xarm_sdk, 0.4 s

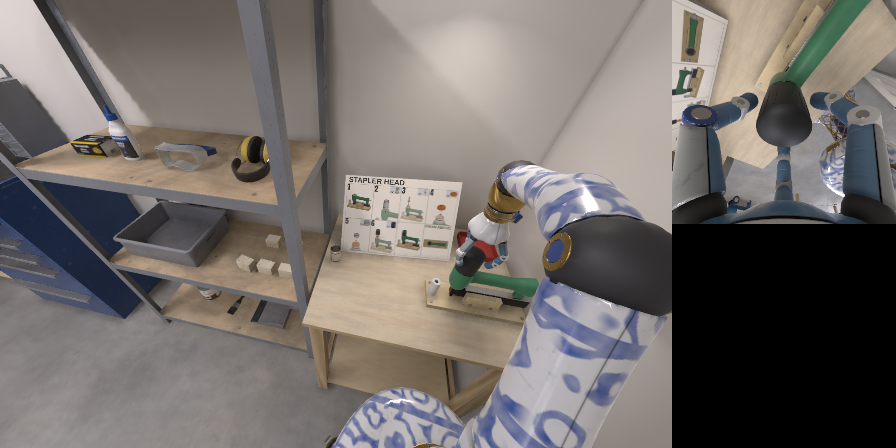R 553 -48 216, 0 0 -100, -98 -19 0, 67, tips 0 -41 147, 36 21 147, -36 21 147. Head 18 42. Camera 20 177 732, 71 23 -67, 31 -95 0
arm.set_servo_cartesian([553.4, -48.2, 215.7, -179.9, 0.1, -79.3])
arm.set_gripper_position(403)
arm.move_thumb(0.0, -41.4, 146.6)
arm.move_index(36.3, 20.8, 146.9)
arm.move_middle(-36.4, 20.8, 146.5)
head.move(18.1, 42.0)

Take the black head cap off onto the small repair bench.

arm.set_servo_cartesian([553.4, -48.6, 215.5, -180.0, 0.1, -79.0])
arm.set_gripper_position(326)
arm.move_thumb(0.0, -35.9, 146.6)
arm.move_index(32.0, 18.7, 146.9)
arm.move_middle(-31.3, 18.8, 146.5)
